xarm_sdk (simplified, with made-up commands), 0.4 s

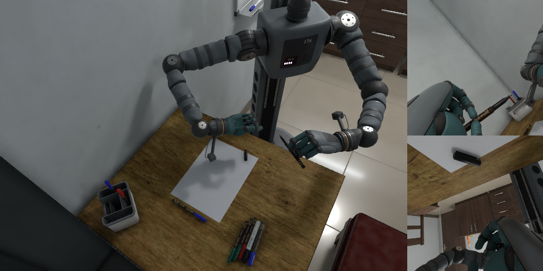R 331 -197 910, 35 91 22, -57 40 -72, 10, tips 17 30 106, 17 65 108, 7 44 75, -10 40 66, -22 39 59. L 483 -172 961, 2 -82 -58, 6 58 -81, 0, tips 18 -36 106, 19 -55 107, 7 -45 63, -10 -43 56, -22 -42 51. Camera 885 -458 1656, -61 6 -79, 20 98 -8
right.set_servo_cartesian([330.9, -196.6, 910.0, -72.7, 41.0, -9.4])
right.set_gripper_position(86)
right.move_thumb(17.4, 29.5, 106.2)
right.move_index(17.4, 64.8, 108.2)
right.move_middle(6.6, 43.8, 74.7)
right.move_ring(-9.7, 40.2, 65.6)
right.move_little(-21.6, 39.3, 59.2)
left.set_servo_cartesian([482.8, -171.7, 961.5, -125.5, 3.5, 179.1])
left.set_gripper_position(0)
left.move_thumb(18.2, -36.1, 106.4)
left.move_index(18.8, -54.9, 107.4)
left.move_middle(6.7, -45.1, 63.0)
left.move_ring(-9.9, -43.2, 55.8)
left.move_little(-22.0, -41.6, 51.3)

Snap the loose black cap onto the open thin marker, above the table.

right.set_servo_cartesian([319.5, -196.1, 880.3, -94.8, 59.3, -30.5])
right.set_gripper_position(89)
right.move_thumb(17.5, 29.3, 106.3)
right.move_index(17.3, 64.9, 108.2)
right.move_middle(6.5, 43.8, 74.8)
right.move_ring(-9.8, 40.2, 65.6)
right.move_little(-21.5, 39.3, 59.3)
left.set_servo_cartesian([482.8, -171.7, 961.8, -125.5, 3.6, 179.1])
left.move_thumb(19.2, -47.0, 101.3)
left.move_index(21.8, -42.0, 98.5)
left.move_middle(6.7, -44.4, 63.0)
left.move_ring(-10.0, -43.4, 55.5)
left.move_little(-20.9, -40.8, 51.1)
